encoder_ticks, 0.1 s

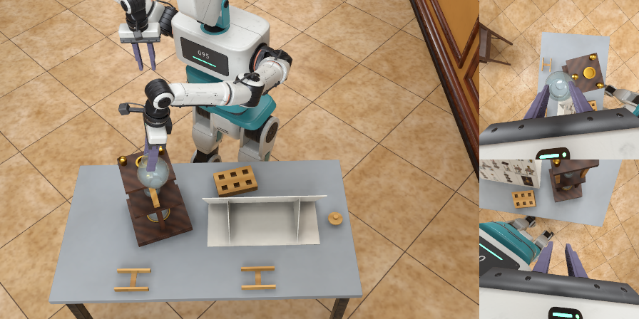R joints 145 39 -99 113 -41 98 40, 291 -140 505, 0 0 -100, 56 -83 0, 32. L joints 116 14 -86 38 -77 102 -14, 618 145 523, 19 -18 -97, -68 -73 0, 49. Torso joints 397. Base. Camera 1207 873 1655, -51 -35 -79, -55 84 -2
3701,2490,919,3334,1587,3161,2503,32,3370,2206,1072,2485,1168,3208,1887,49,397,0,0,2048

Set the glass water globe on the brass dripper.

3702,2491,919,3335,1587,3160,2503,32,3391,2183,1090,2517,1186,3225,1915,39,397,0,0,2048
